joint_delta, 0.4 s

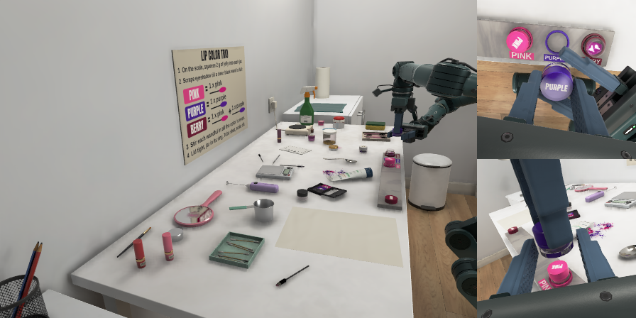R joints 60 48 -88 120 -57 -14 -59, 446 14 113, 48 88 -1, 87 -48 -1, 43. L joints 104 16 -94 91 -77 90 66, 446 14 141, 1 0 -100, -14 -99 0, 33. Torso joints 257. Base. Camera 467 1335 458, 41 -85 -32, -91 -42 -5

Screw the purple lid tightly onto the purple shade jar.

R501500499500501499499457 L500500500500500500500467 B500500500
